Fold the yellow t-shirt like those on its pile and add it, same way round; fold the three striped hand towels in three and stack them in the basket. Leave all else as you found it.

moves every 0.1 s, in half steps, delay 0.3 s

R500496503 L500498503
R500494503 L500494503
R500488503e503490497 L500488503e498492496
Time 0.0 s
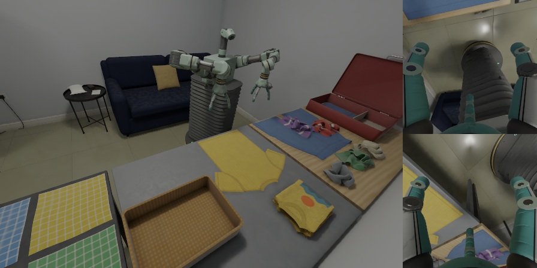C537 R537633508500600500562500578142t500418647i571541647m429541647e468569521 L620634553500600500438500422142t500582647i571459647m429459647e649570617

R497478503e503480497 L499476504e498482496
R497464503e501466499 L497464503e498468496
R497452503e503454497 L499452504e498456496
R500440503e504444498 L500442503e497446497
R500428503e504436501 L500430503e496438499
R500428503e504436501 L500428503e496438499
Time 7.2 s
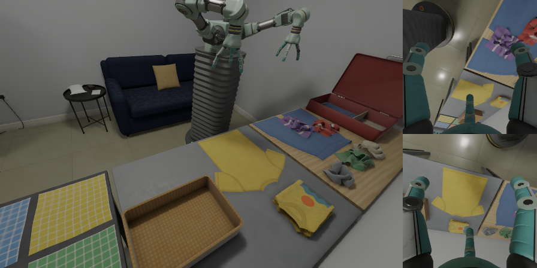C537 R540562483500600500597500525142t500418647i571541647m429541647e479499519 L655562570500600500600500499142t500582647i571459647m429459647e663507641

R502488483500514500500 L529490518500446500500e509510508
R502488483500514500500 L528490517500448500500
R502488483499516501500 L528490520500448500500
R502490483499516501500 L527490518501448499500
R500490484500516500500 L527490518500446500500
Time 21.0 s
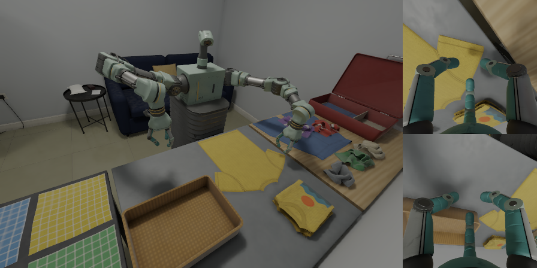C537 R467626396512599502592488537044t500470647i526515647m474515646e405560438 L632654431500600500595500531043t500529646i526485646m474486646e627590501

R497546516499474465500e453608511
R510552516501476463500e461618508
R521560519502476462500e475622502
R538564520505476459500e483636495
R554570524507478458500e501642487
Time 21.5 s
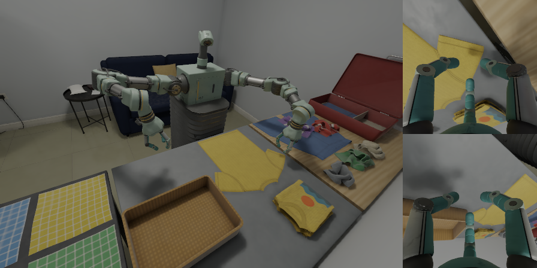C537 R465634398533594506581469550044t500470647i526515647m474515646e394578441 L632654431500600500595500531043t500529646i526485646m474486646e627590501

R575572527510478458500e517648481
R598572534513478461500e541652469
R623566539515474462500e564654458
R649556546513470464500e593654446
R671544555512464468500e618640436
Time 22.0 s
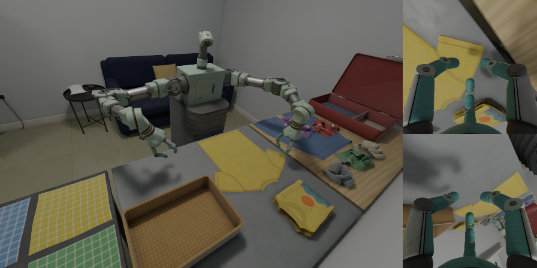C537 R474646401555582516561447559044t500470647i526515647m474515646e391604440 L632654431500600500595500531043t500529646i526485646m474486646e627590501

R688528565510458471500e640622429
R699512577505452473500e660594422
R704494589500448476500e675570423
R705480604496444480500e688544423
R700466618490440484500e701520427
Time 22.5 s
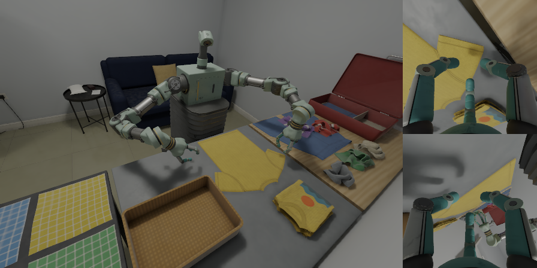C537 R504656410566566536534431564044t500470647i526515647m474515646e407631431 L632654431500600500595500531043t500529646i526485646m474486646e627590501

R689458630484438488500e706494433
R674454638478438491500e709470445
R656454643471438493500e707448456
R637456647467438498500e705430470
R617462646462438501500e696414484
